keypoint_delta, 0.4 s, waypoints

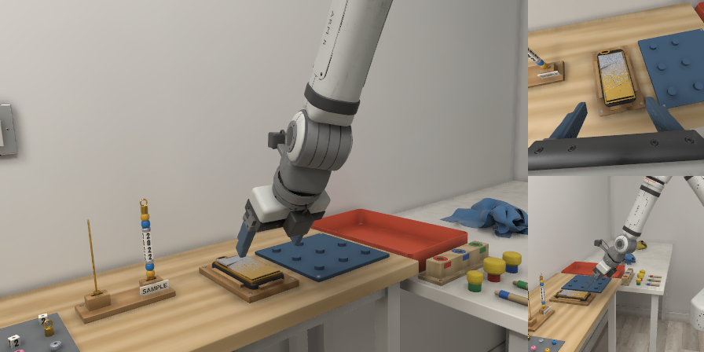R -2 224 695, -30 77 57, 88 0 47, 88. Camera 320, -1 17 99, 100 5 0

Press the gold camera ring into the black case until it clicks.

R479512550543498528466499480
